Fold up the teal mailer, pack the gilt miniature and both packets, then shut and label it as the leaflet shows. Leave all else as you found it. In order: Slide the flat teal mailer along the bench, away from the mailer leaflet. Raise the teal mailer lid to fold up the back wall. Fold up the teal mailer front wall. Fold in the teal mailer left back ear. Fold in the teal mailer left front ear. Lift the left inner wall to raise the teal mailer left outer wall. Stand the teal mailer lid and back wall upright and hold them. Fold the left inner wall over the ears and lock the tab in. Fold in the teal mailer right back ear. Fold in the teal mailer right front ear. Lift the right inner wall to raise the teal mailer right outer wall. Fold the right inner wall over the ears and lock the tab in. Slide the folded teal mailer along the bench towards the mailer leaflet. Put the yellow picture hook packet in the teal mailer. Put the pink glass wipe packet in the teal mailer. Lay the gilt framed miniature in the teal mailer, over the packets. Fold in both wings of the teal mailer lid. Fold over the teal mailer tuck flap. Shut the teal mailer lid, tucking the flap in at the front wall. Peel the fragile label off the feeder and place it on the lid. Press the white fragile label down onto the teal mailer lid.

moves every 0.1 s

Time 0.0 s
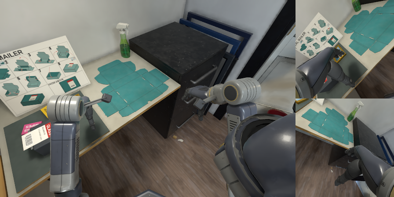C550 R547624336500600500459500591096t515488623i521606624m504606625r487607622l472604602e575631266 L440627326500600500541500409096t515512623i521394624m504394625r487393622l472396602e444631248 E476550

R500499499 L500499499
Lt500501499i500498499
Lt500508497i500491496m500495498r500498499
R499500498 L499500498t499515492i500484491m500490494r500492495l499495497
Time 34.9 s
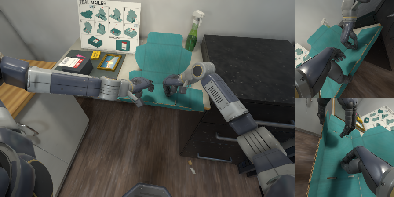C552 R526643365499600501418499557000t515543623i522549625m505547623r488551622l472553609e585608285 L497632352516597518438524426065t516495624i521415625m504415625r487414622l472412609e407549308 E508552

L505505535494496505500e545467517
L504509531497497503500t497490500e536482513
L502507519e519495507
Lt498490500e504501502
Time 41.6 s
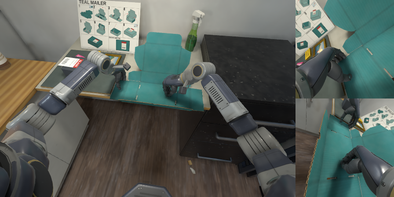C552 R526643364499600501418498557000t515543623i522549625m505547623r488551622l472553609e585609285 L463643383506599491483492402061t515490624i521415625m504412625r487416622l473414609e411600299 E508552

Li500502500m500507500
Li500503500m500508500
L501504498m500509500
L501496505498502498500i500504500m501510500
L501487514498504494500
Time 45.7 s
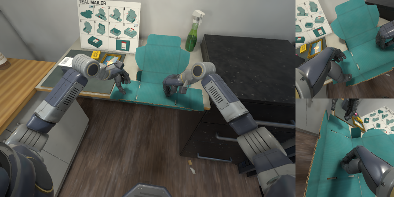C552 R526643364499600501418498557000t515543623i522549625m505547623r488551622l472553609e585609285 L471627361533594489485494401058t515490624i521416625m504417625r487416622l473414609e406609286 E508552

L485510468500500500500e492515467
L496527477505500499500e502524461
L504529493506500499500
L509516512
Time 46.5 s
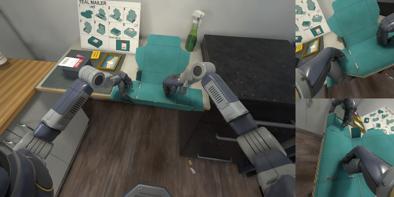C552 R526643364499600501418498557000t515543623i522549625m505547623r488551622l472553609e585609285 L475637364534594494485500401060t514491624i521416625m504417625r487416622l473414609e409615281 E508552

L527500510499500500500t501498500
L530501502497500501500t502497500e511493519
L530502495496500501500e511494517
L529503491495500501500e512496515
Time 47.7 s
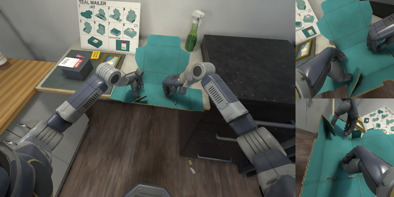C552 R526643364499600501418498557000t515543623i522549625m505547623r488551622l472553609e584609285 L487637365533594491485496401058t516490625i521416625m504417625r487416622l473414609e414613290 E508552

Rt504527486 L457496503509505500500t499502500e478506473
L460496496509510501500t499500499e478504472
L468496491511515502500t499499499e481504471
L477497487512519502500
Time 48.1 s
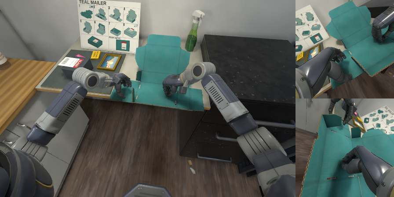C552 R526643364499600501418498557000t515543623i522549625m505547623r488551622l472553609e585609285 L471635362531595501468511406059t516490624i521416625m504417625r487416622l473414609e406615278 E508552

L482498486513521502500
L483499487513521503500
L484501488513521502500
L486503489513521501500
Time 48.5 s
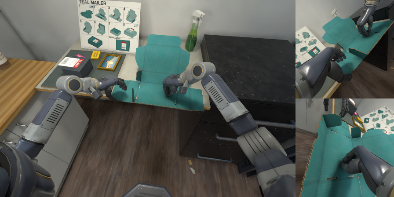C552 R526643364499600502418498557000t515543623i522549625m505547623r488551622l472553609e585609285 L464635357530595510440527425058t515490624i521416625m504417625r487416622l473414609e402616267 E508552

L487506491513521499500
L488509493513521498500
L490511495513521498500
L492511497512519498500e502501501
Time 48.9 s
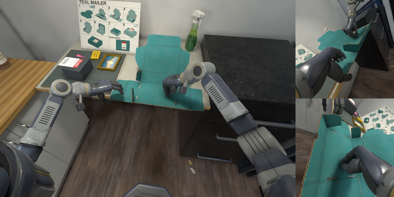C552 R526643364499600501418498557000t515543623i522549625m505547623r488551622l472553609e585609285 L459639354537591519422542453058t515490624i521416625m504417625r487416622l473414609e404619262 E508552

L496507499507512498500
hold
hold
hold
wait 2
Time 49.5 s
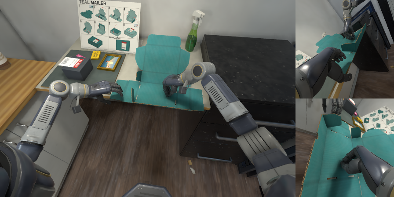C552 R526643364499600501418498557000t515543623i522549625m505547623r488551622l472553609e585609285 L458640354540590520420544461058t515490624i521416625m504417625r487416622l473414609e404619263 E508552

L501500499
hold
hold
L501501501
L501509502
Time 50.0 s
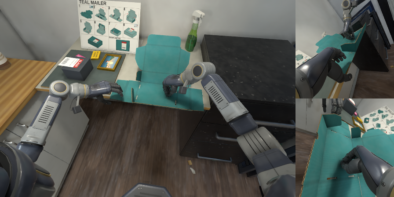C552 R526643364499600501418498557000t515543623i522549625m505547623r488551622l472553609e585609285 L459640354540590519419544460058t515490624i521416625m504417625r487416622l473414609e404619263 E508552

L501516505
L501516509
L502510514
L503505518
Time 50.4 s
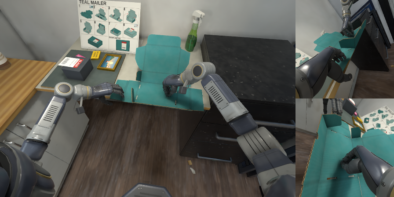C552 R526643364499600501418498557000t515543623i522549625m505547623r488551622l472553609e585609285 L459645357540590519419544461058t515490624i521416625m504417625r487416622l473414609e406620266 E508552

L504499519
L503486513500502501500
L502473505499505502500t500499500i500504500m500504500r500504500l500504500e488482517
L506467502499509503500t499493500i500503500m500502500r500506500l500506500e487477521
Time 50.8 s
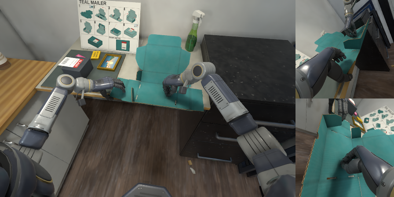C552 R526643364499600502418498557000t515543623i522549625m505547623r488551622l472553609e585609285 L460640363539590517417543463059t517491624i521417625m504418625r487417622l473415609e403615273 E508552

L510467502499511504500t499484499i500507500m500503499e491476526
L516469504499512505500t500475497i500510499m500504499e496475531
L520471504499513506500t499480497i500508499e500473534
L525474504498514506500t498507501i500497501m500500501r500498500l500498500e505472535
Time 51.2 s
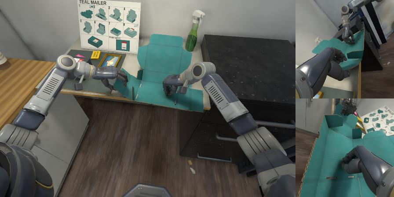C552 R527643365499600502418498557000t515543623i522549625m505547623r488551622l472553609e585608285 L466627364535593509409536478032t517472623i521427624m504423625r487422622l473420609e401604286 E508552

L527477504498513507500t498516502i500493501
L530480504499513508500t498518502
L531484504500513509500t499509500m500499500
L533487504500513509500
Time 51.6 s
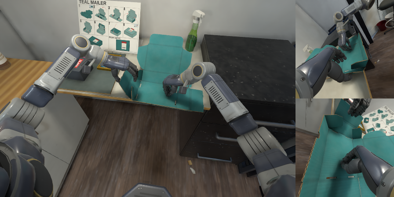C552 R527643364499600502418498557000t515543623i522549625m505547623r488551622l472553609e585609284 L478619365524597501403524496056t514492625i521421625m504421626r487420622l473419609e407592301 E508552

L533490504500513508500t500499499
L534494504500512506500t500496500e528478525
L533497503501509504500t500494500
L525499501501505502500t500494500
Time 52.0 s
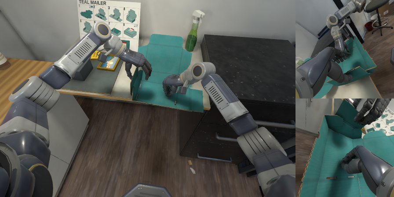C552 R526643364499600502418498557000t515543623i522549625m505547623r488551622l472553609e585609284 L491616367515599498402515514057t515492624i521420625m504421625r487420622l473419609e419583312 E508552

L514500499t500493500
L496494501t500494500
L485486502500500500500t500499500i500504500m500505500r500504500l500503500
L489477502t500501500i500505500r500505500l500504500
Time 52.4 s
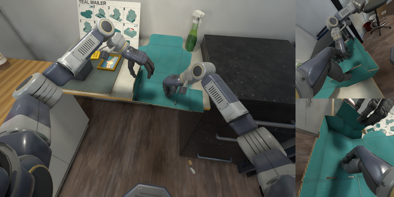C552 R526643364499600502418498557000t515544623i522549625m505547623r488551622l472553609e585609284 L491613367514599498402514515051t515487625i521421625m504421625r487421622l473419609e420582313 E508552

L500474500t500502500i500505500m500505500r500505500l500504500
L504483499t500498500i500501500m500501500r500504500l500504500
Lt501489499i500504499m500502499
Lt500496500i500502500m500502500
